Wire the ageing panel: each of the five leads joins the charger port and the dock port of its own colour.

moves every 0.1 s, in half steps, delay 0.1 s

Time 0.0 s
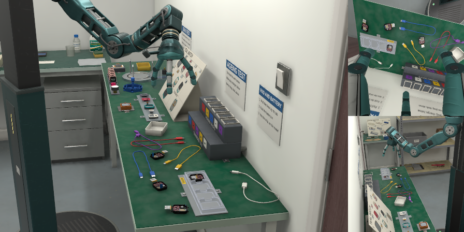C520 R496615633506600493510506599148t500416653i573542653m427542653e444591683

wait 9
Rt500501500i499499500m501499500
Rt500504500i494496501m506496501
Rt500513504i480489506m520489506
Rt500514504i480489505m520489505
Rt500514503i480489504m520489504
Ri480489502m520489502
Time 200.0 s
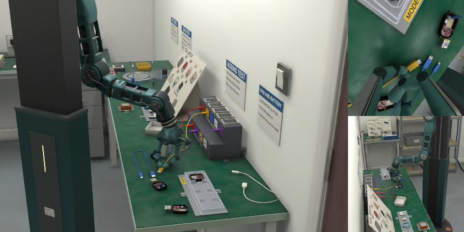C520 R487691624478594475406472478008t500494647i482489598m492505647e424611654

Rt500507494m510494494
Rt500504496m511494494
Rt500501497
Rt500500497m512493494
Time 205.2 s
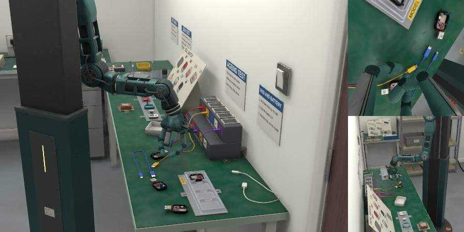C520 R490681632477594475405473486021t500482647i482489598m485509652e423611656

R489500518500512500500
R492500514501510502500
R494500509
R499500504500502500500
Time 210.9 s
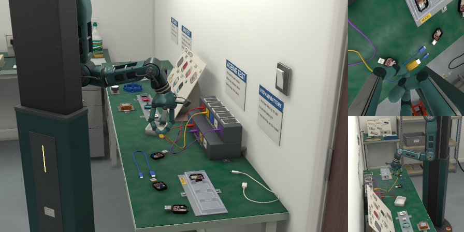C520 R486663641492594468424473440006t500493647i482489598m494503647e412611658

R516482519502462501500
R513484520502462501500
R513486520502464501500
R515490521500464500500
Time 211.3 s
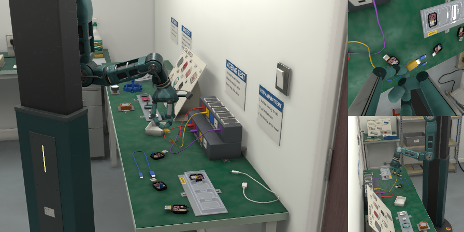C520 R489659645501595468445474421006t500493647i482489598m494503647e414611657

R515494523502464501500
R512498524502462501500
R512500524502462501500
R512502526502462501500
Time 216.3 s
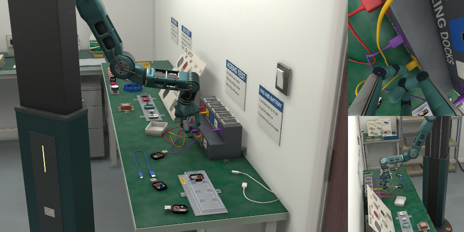C520 R516680674526597498564481426007t500493647i482489598m494503647e450604659

R528494505501500496500
hold
hold
R522494504
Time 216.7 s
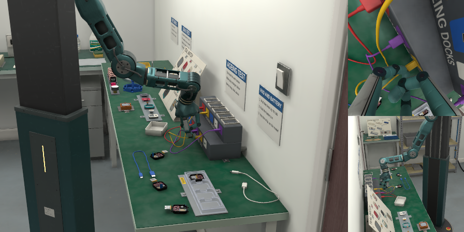C520 R517681674525597498565482426007t500493647i482489598m494504647e451603659

R516496502
R512498503
R506500502
R502500501
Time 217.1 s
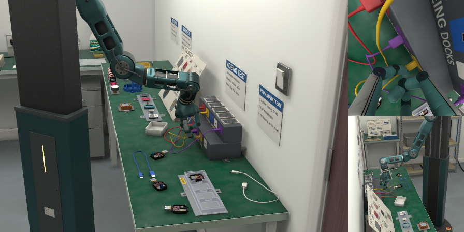C520 R516681674526597498564481426007t500493647i482489598m494503647e450604659

R500502500
R500502500
hold
hold
Rt500487501m489507503
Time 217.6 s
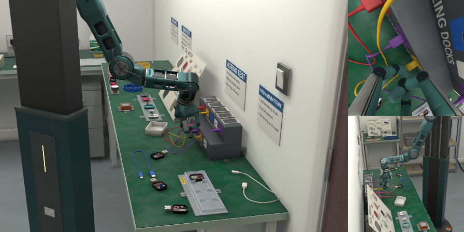C520 R516681674527596498564480426007t500493647i482489598m494503647e448605659

Rm487507504
Rm486508505
Rt500491499m489506504
Rt500498499m498501502
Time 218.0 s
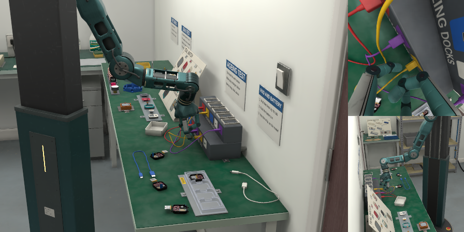C520 R517681674527596498564480426024t500481648i482489598m482510651e448605659

Rt500501499m502499501
Rt500504499m504497500
Rt500503500
hold
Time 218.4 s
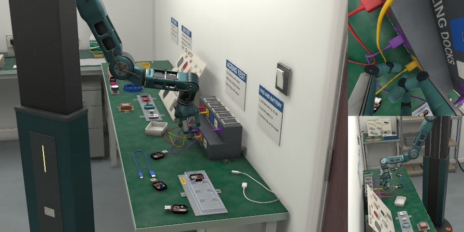C520 R516681674527596498564480426023t500481646i482489598m483510652e448605659

hold
R494496500
R490490499
R486486498
R482484497500498500500
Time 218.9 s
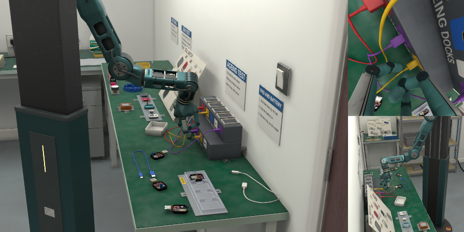C520 R515680674527596498564480426022t500482647i482489598m484509652e447605659

R478480496
R473474493500502500500
R469464484500508500500
R463454476500516500500
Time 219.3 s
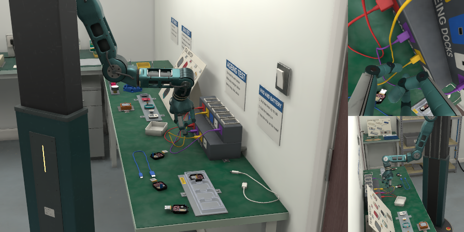C520 R511675673527596498564480426022t500482647i482489598m484509652e441607658

R459450466498524499500
R458450456498532499500
R463460453498536499500
R469472454498538501500
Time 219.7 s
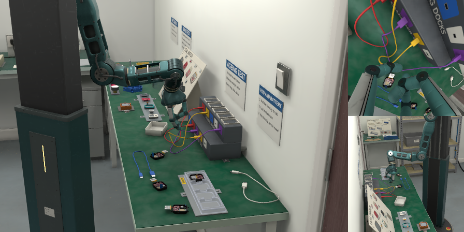C520 R502665666527596493551480416022t500482647i482489598m484509652e430610657

R473484455498538501500
R474492456498536499500
R476498456496536499500
R478502457496536499500
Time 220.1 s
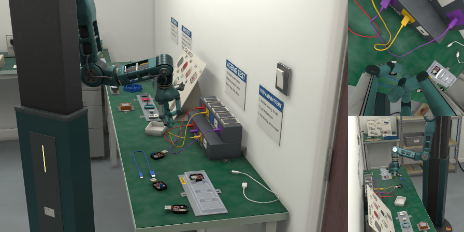C520 R496660656524596485526479406022t500482647i482489598m484509652e422611656

R478508457496536499500
R481512456498536499500
R482516458498538501500
R484518459498538501500
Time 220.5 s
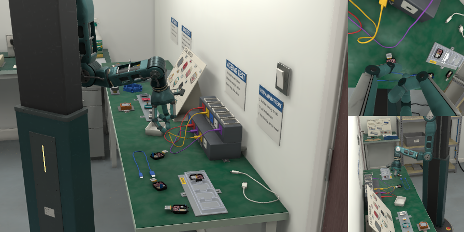C520 R491662646519596477499477403022t500482647i482489598m484509652e416611657

R484520460496536499500
R484522460496536499500
R484526460498536499500
R486528461498536499500
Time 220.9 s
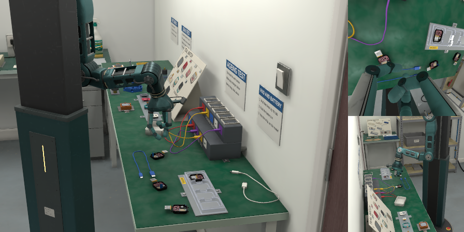C520 R487666637511595471472475407022t500482647i482489598m484509652e413611658

R487528463498534501500
R490526468498532501500
R493526471498530499500
R494524476498526499500
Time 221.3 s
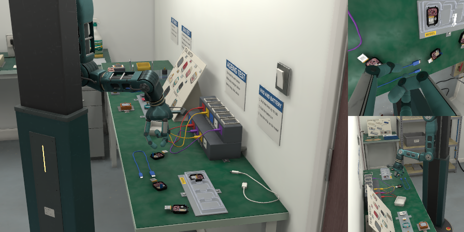C520 R484672629503595468450474418022t500482647i482489598m484509652e413611658

R493520480498522499500
R494518484498520499500
R495518486498518499500
R497514487498516499500
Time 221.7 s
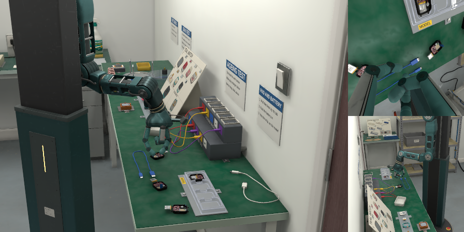C520 R483677624497594467436473428022t500482647i482489598m484509652e413611658

R499512487498512499500
R499512489500510500500
R498510491500510500500
R500508494498510499500
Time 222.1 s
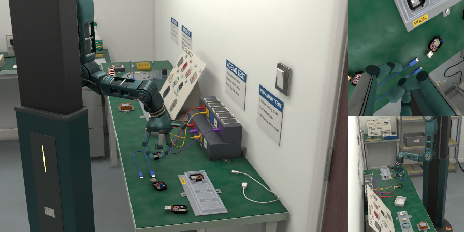C520 R482680622494594467429473435022t500482647i482489598m484509652e414611658

hold
hold
hold
R489510489
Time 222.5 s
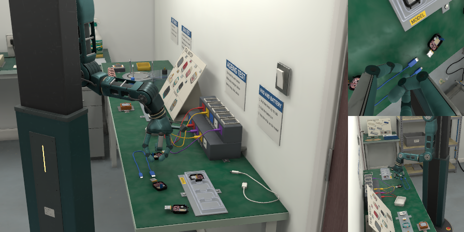C520 R482681621492594467426472439022t500482647i482489598m484509652e415611657

R478520480501498498500
R475522477502496499500
R478520480
R487522486500498500500
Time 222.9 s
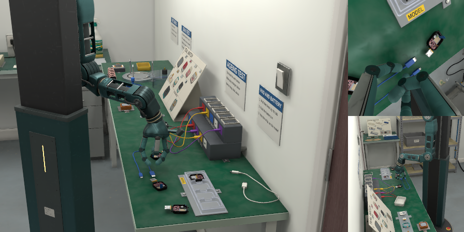C520 R479684617494594467427473437022t500482647i482489598m484509652e414611658

R493522494
R499520498
R500516500
R502512501
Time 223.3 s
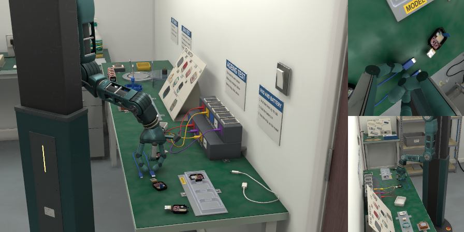C520 R477689616494594467427473437022t500482647i482489598m484509652e414611658

R502512501m501499501
Rm501499503
Rm503498502
Rm503498502
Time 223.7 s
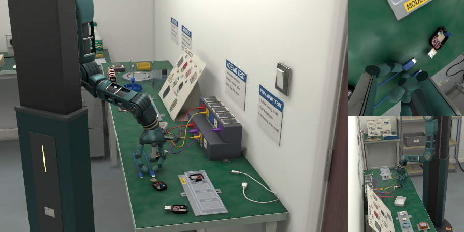C520 R476689616494594467427473437021t500482647i482489598m485509651e415611657

Rm503499502
Rt500511500m501500502
Rt500512500m515491493
Rm517490490
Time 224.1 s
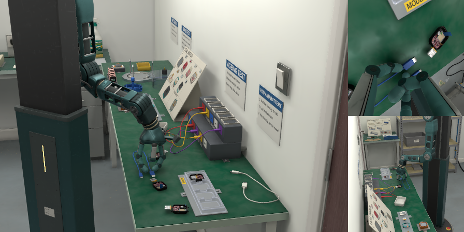C520 R476689616493594467427473437019t500484647i482489598m486508652e415611657

Rt500504500
Rt500504498m510494492
Rt500507495m511493492
Rm512493491
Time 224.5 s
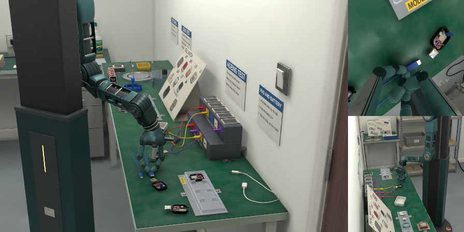C520 R477690616493594467427473437007t500492647i482489598m494504648e415611657

Rm513492490
Rt500508494m514492490
hold
Rt500510493m514492489
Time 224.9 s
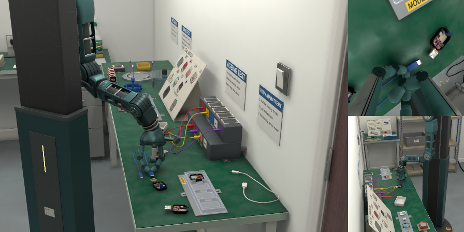C520 R477690616494594467427473437007t500492646i482489598m494503647e415611658

hold
hold
R502498499
R502492499
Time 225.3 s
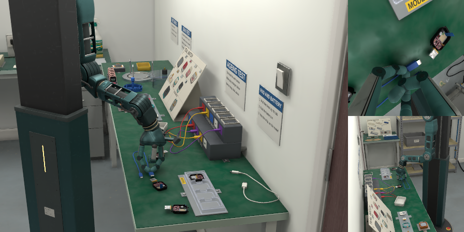C520 R477690616494594467427473437007t500493646i482489598m494503647e415611658

R502484499
R500476500t500504499
R499470502t500506497
R499466502t500509495m515492489
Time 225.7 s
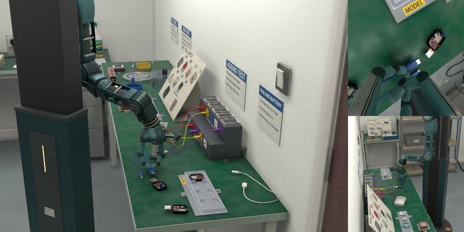C520 R477687615494594467427473437007t500492647i482489598m494503647e414611658

R500466500t500512492
R500470500m515492488
R500482500t500513491
hold
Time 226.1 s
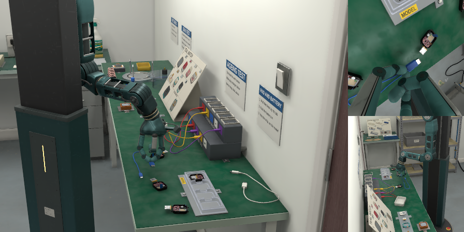C520 R477680616494594467427474437007t500493647i482489598m494503647e413611659

hold
hold
R500474506495496503500
R498444514490490508500
R498422524487486509500
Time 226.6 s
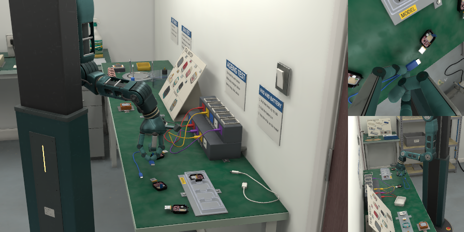C520 R477677616494594466428472436006t500493646i482489598m494503647e412611659

R498412531487484511500
R496408540484484512500
R497410551484482512500
R498422570484480512500
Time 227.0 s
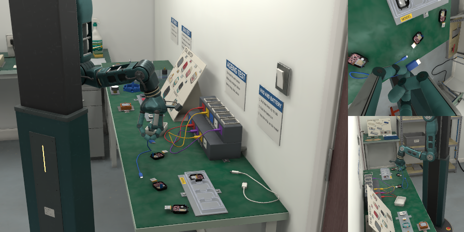C520 R476659622491589455438460432006t500493646i482489598m494503647e410611659

R498438584487480511500
R496456594489480510500
R492470601492478508500
R488480607496478507500
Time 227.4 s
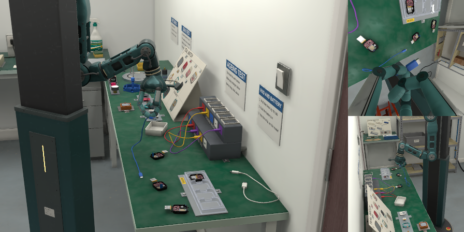C520 R476645639493583445453449429006t500493646i482489598m494503647e410611657

R484488606498478506500
R481498605503476503500
R476504605508476502500
R472504604510476503500
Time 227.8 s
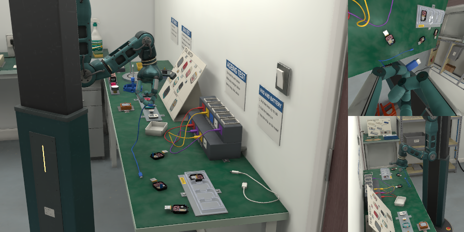C520 R472641662500582442467445423006t500493646i482489598m494503647e412611656

R468502603512474503500
R465500602513474506500
R463496602515474506500
R465494602515472506500
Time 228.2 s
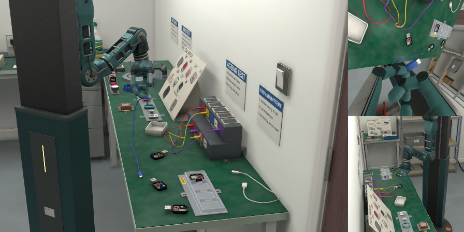C520 R466641684509585449484451415006t500493646i482489598m494503647e415611657

R467494601515470506500
R473494601517468507500
R483498597516466508500
R508508581517466507500
